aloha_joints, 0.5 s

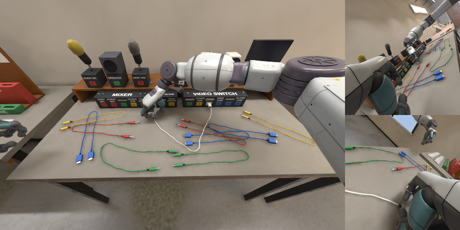R joints 123 24 -99 88 122 -59 -62, 701 103 24, 1 1 -100, -41 91 0, 12, tips 24 35 133, 26 81 135, 9 54 93. L joints 124 112 -101 106 156 -55 -87, 489 570 111, 32 -39 -87, -54 67 -50, 14, tips 24 -34 133, 26 -82 136, 8 -54 93. Torso joints 329. Base. Head 0 45. Camera 247 0 481, 71 0 -71, 0 -100 0
[2.164, 1.955, -1.761, 1.851, 2.726, -0.966, -1.522, 0.12, 0.024, -0.034, 0.133, 0.026, -0.082, 0.136, 0.008, -0.054, 0.093, 2.142, 0.413, -1.728, 1.528, 2.125, -1.025, -1.091, 0.10, 0.024, 0.035, 0.133, 0.026, 0.081, 0.135, 0.009, 0.054, 0.093, 0.329, 0.000, 0.000, 0.000, 0.000, 0.785]

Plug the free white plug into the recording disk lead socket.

[2.164, 1.957, -1.756, 1.852, 2.725, -0.968, -1.518, 0.12, 0.024, -0.034, 0.134, 0.026, -0.082, 0.135, 0.008, -0.054, 0.093, 2.127, 0.406, -1.752, 1.537, 2.113, -0.988, -1.092, 0.10, 0.024, 0.035, 0.133, 0.026, 0.081, 0.135, 0.009, 0.054, 0.093, 0.326, 0.000, 0.000, 0.000, 0.001, 0.785]
